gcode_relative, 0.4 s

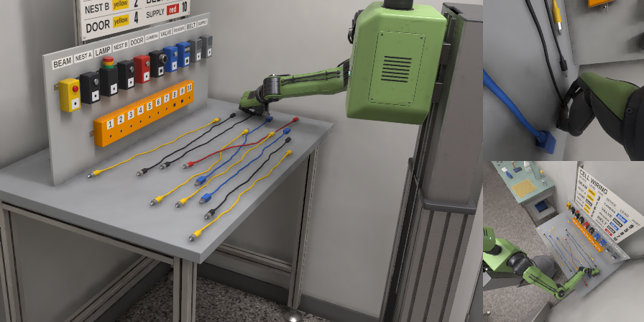R 399 -681 1, -18 -67 -72, 95 -30 4, 6, tips 17 32 106, 19 61 107, 6 45 63, -10 43 55. Base. Camera 224 1297 676, 10 -91 -40, -99 -13 6

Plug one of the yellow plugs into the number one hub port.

G91 G1 X6.9 Y4.0 Z33.3 A-2.1 B-1.2 C-0.6 S7.5
M100 (middle) 0.0 -1.0 4.4
M100 (ring) 0.0 -0.2 3.3
